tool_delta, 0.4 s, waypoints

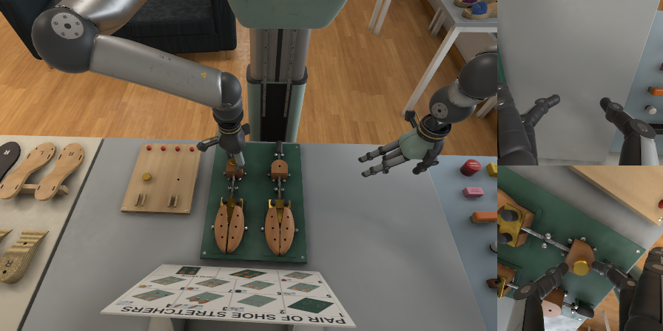R -62 711 508, 0 100 0, -50 0 87, 35, tips 0 -27 145, 23 101 131, 0 25 146, -23 102 130. L 390 638 420, 0 100 0, 100 0 -3, 62, tips 0 41 145, 23 -102 129, 0 -39 146, -23 -102 129. Base. Camera 775, -2 82 57, 100 2 0

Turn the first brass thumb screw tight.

R500500500500500397500t500500500i500502498m500500500r500500500 L500500500500500500501t500500500i500500500m500500500r500500500 B500500500
